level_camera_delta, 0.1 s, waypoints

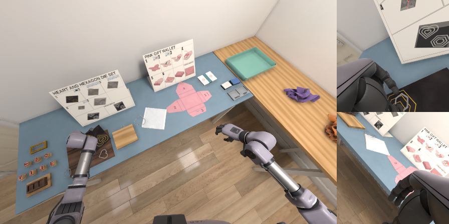R 330 697 148, 0 100 0, -68 0 73, 40, tips 15 19 124, 23 74 126, 5 75 125, -13 75 122, -34 75 110. L -581 792 158, -7 100 -4, 88 4 -47, 9, tips 15 -30 125, 22 -63 126, 5 -43 74, -11 -40 66, -27 -37 59. Base. Head -3 66. Camera 831, 0 91 41, 100 0 0

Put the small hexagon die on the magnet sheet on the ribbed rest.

R500499500500501500501t501499500i500500500r500500500l500501500 L501503501500488503501t500501500i500500500m500500500r500500500l500499499 B500501500 E499500
